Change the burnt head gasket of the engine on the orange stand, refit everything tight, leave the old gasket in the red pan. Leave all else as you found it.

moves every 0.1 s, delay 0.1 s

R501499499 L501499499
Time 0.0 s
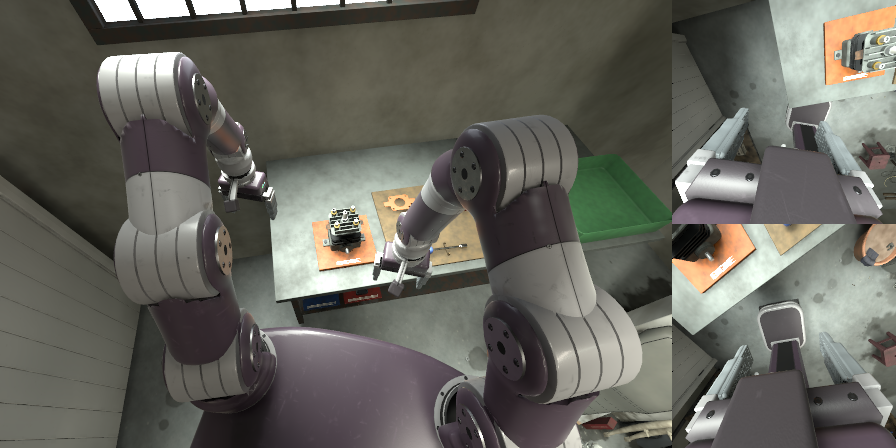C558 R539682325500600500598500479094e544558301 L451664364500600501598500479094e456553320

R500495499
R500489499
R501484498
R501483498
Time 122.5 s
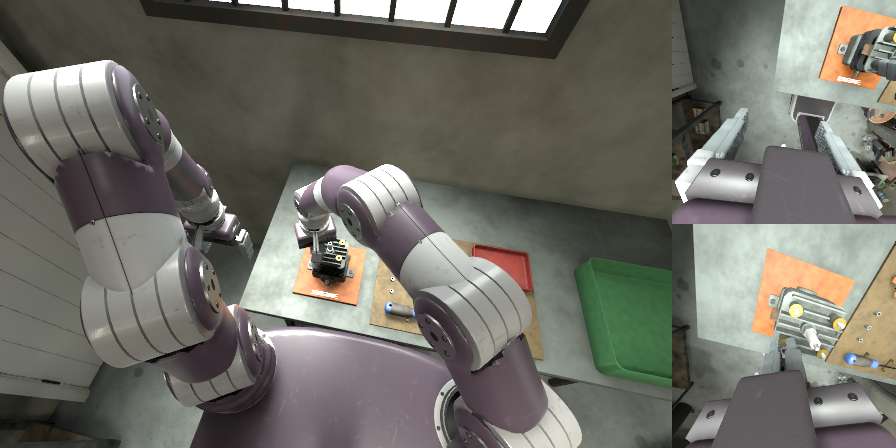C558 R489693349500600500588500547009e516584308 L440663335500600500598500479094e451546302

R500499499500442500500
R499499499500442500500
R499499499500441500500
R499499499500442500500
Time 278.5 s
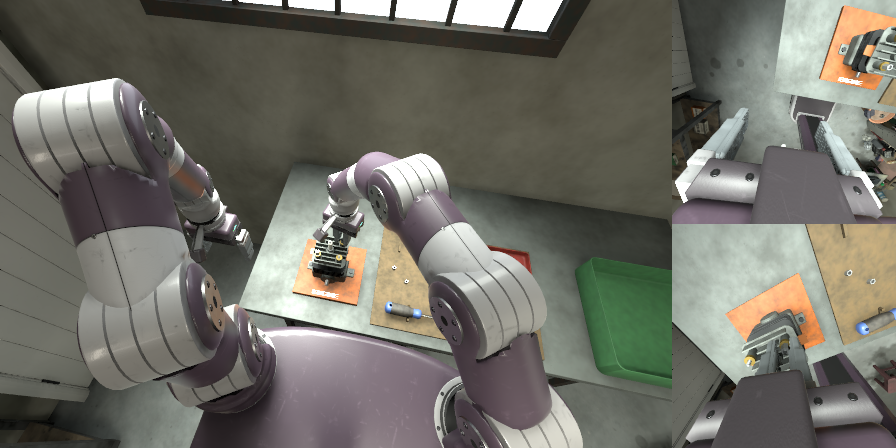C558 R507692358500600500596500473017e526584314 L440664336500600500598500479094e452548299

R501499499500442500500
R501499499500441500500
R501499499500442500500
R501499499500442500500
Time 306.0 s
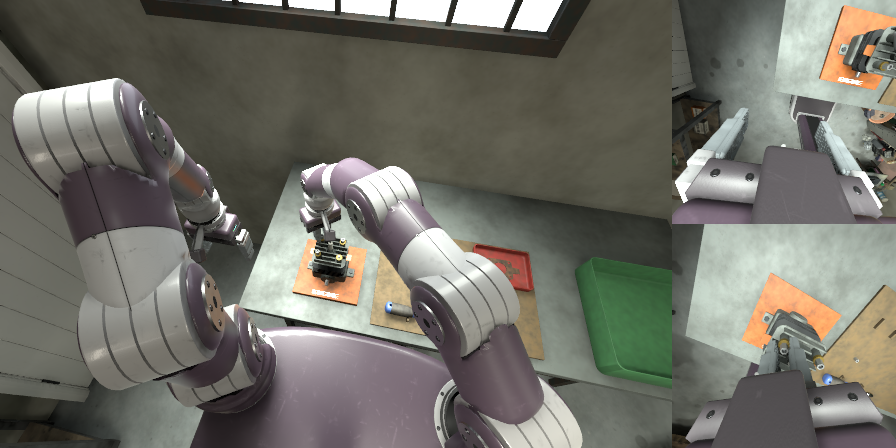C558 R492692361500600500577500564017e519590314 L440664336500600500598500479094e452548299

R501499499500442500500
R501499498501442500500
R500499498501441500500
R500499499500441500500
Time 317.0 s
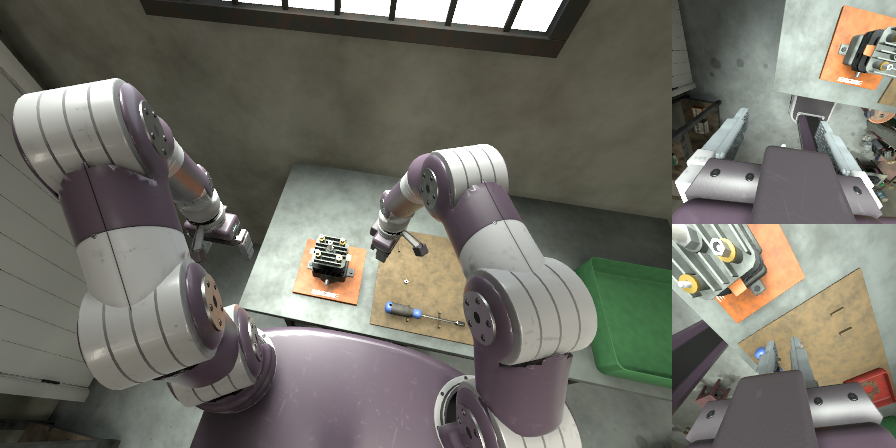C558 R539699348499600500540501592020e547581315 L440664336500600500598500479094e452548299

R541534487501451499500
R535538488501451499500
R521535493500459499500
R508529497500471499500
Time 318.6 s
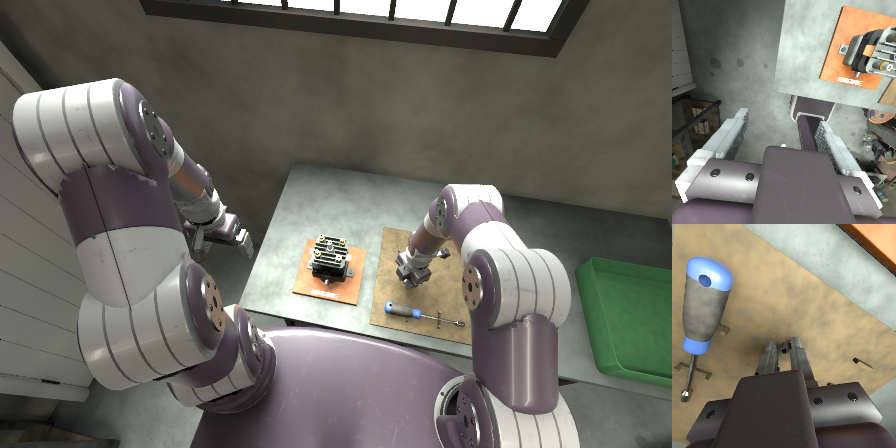C558 R556730343500600500452500588020e556605321 L440664336500600500598500479094e452548299

R500499499500500500480
hold
hold
hold
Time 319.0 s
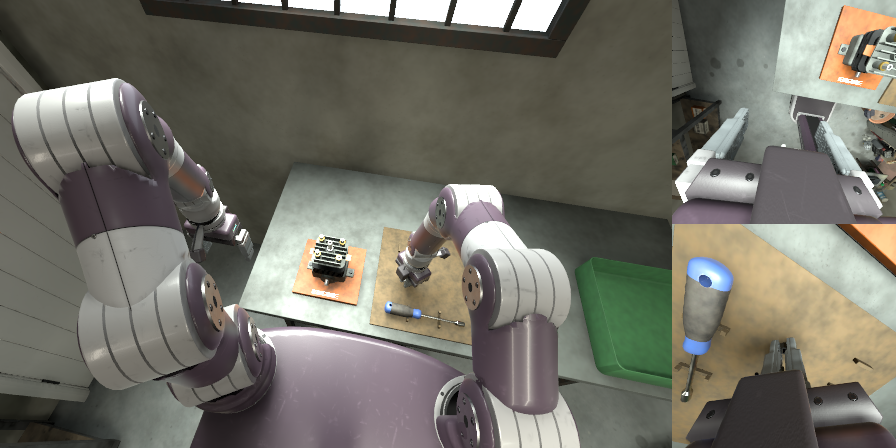C558 R556730343501600500452500588009e556605321 L440664336500600500598500479094e452548299

R501498499
R501489499500498500500
R499477499500494500500
R494463499500486500500
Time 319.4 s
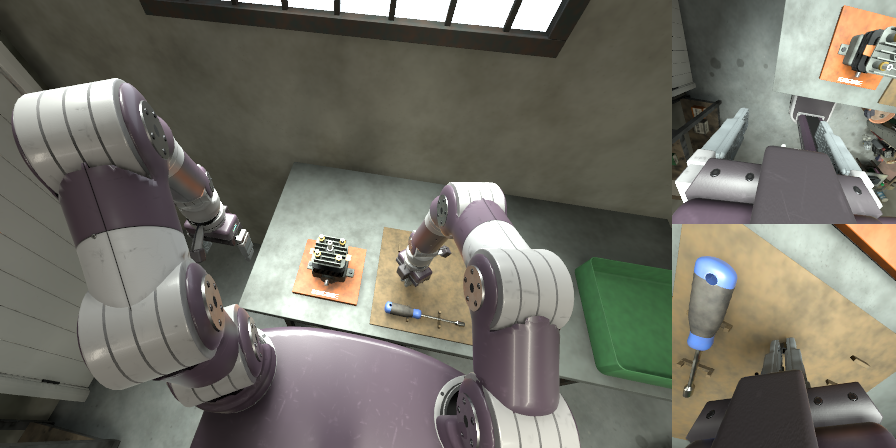C558 R556723343501600500446500584009e555601320 L439664336500600500598500479094e451548299

R488455499500478500500
R477455500499474501500
R466459501499474501500
R461460502499473500500
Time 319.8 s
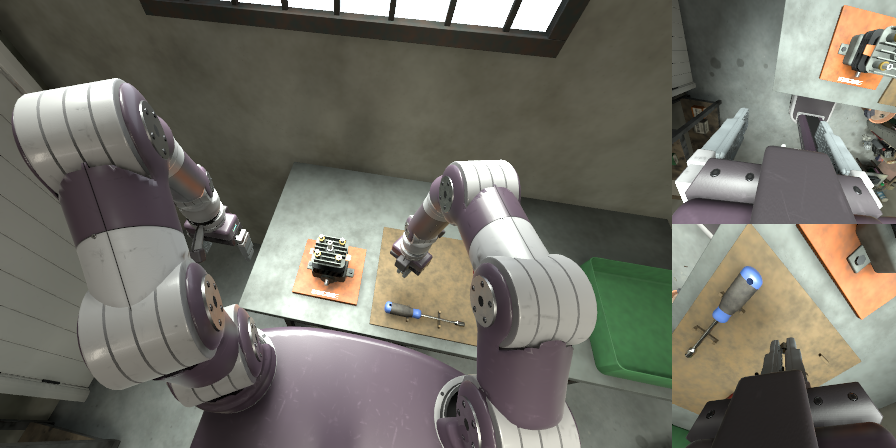C558 R547707343500600501422500563009e549584316 L440664336500600500598500479094e452548299

R461460501499473500500
R461462501499474501500
R459464501499473501500
R455471502500472501500
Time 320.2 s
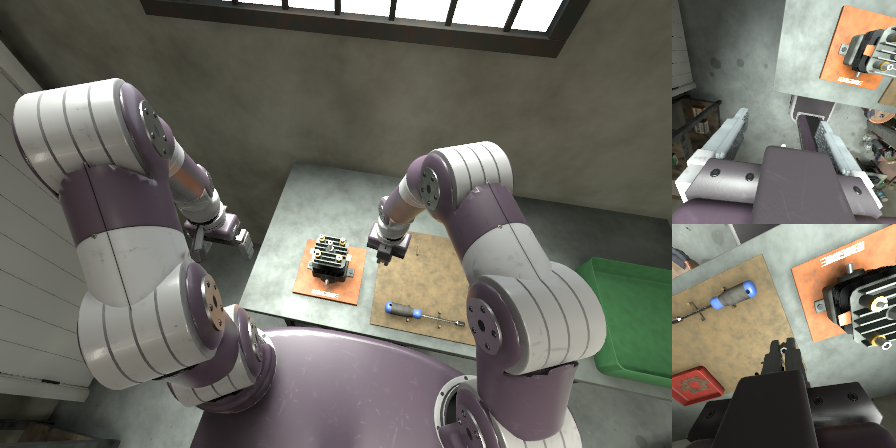C558 R530691344501600500404500528009e539573309 L440664336500600500598500479094e452548299

R451479502500472501500
R448488503500473500500
R451497502499475500500
R466507501500482501500
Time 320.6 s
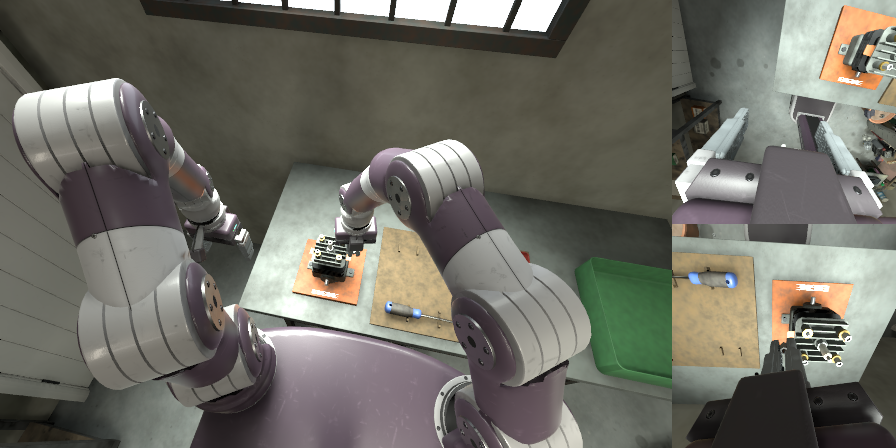C558 R509685346501600500401501488009e527573306 L440664336500600500598500479094e452548300

R483513500500489502500
R495510499500494501500
hold
hold
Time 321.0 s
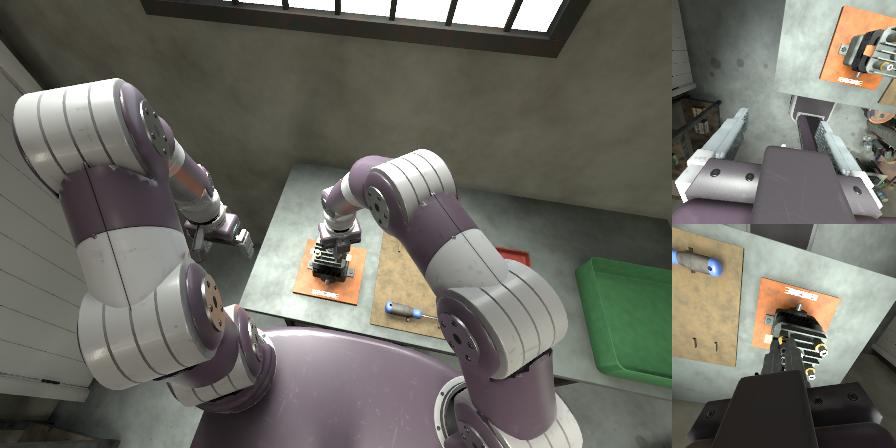C558 R504689346500600500403500478009e524576307 L440664336500600500598500479094e452548299

hold
hold
R500500499
R501501499
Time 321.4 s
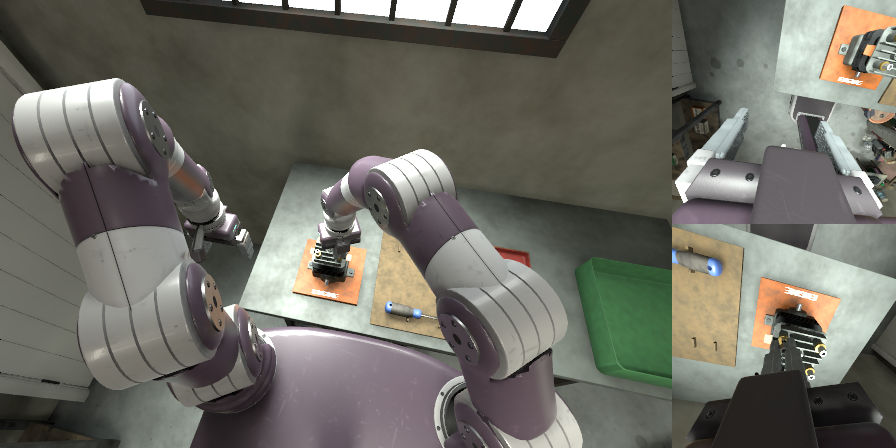C558 R504689346500600500403500478009e524576307 L440664336500600500598500479094e452548299

R501502499
R501504499
R500505499
R500505499
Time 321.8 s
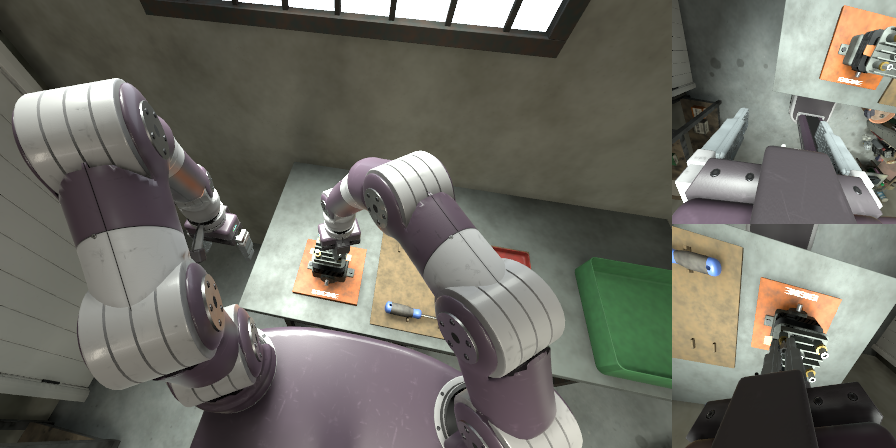C558 R504691346500600500403500478009e524578308 L440664336500600500598500479094e452548299

R501503499501500501500
hold
hold
hold
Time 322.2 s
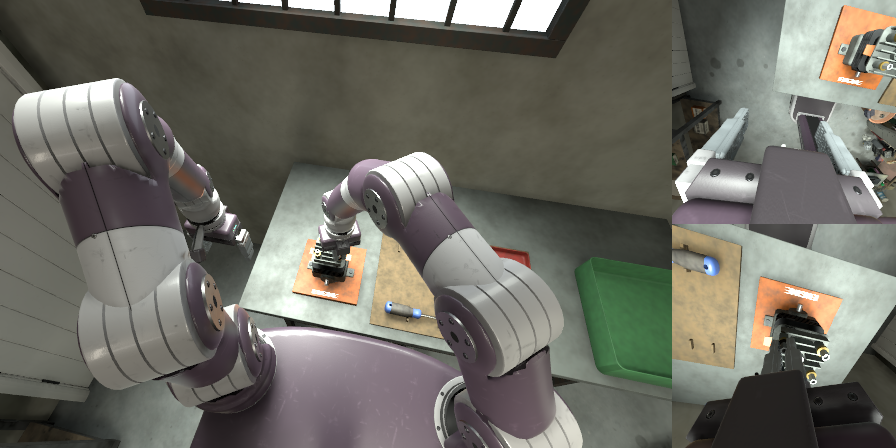C558 R504692346500600500402500478009e524578308 L440664336500600500598500479094e452549300

R500501499500525500500
R500501499500550500500
R500501499500559500500
R500501499500560500500
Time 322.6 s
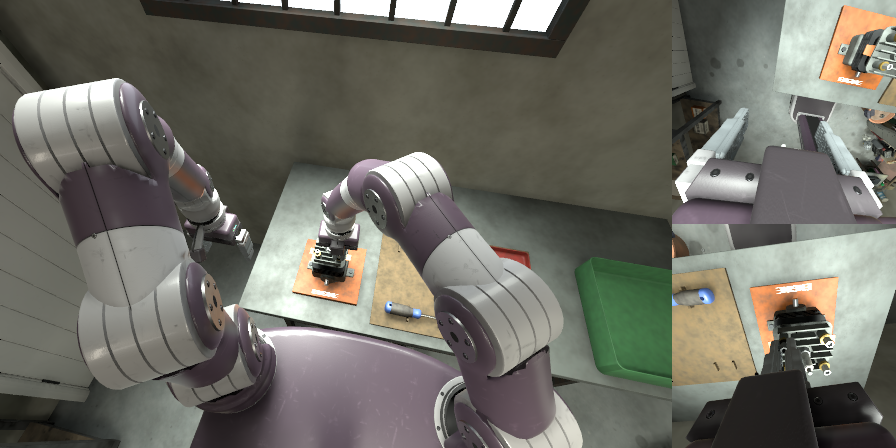C558 R504692346500600500406500535009e524578308 L440664336500600500598500479094e452549300

R500501499500559501500
R500501499500560501500
R500501499500560500500
R500500499500560500500
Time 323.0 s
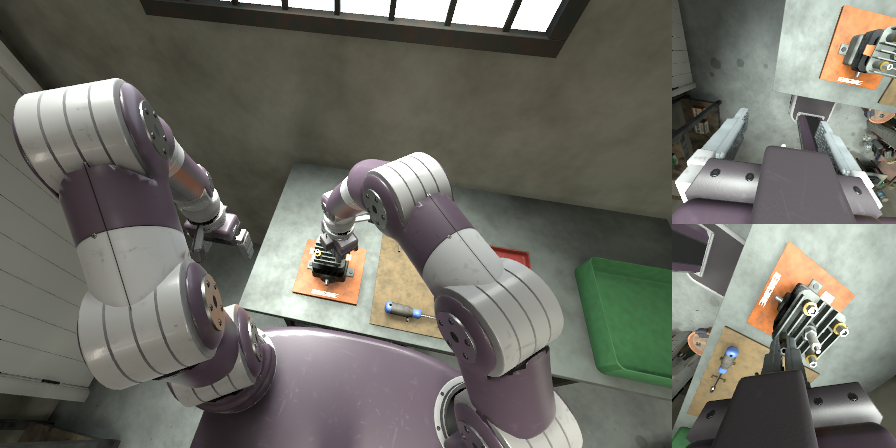C558 R504692346500600500468500595009e524578308 L440664336500600500598500479094e452548300

R500500499500560501500
R500500499500559501500
R500500499500560500500
R500500499500560500500
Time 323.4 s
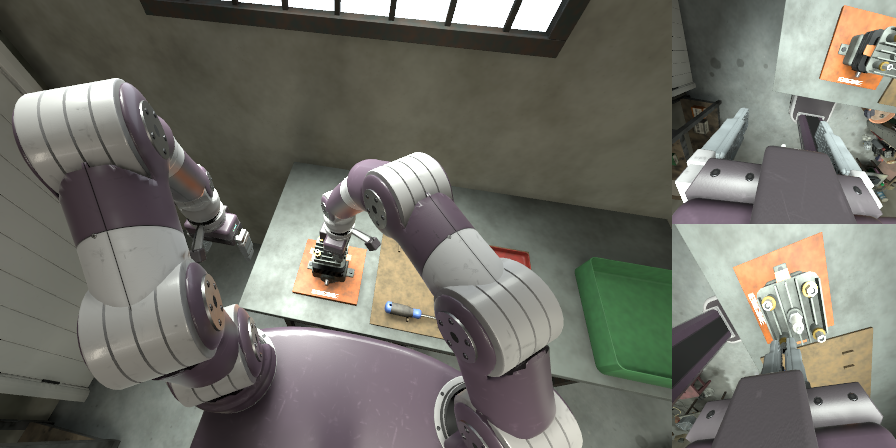C558 R504692346501600500553500585009e524578308 L440664336500600500598500479094e452548300

R500500499500560501500
R500500499500561501500
R500500499500560501500
R500500499500559501500
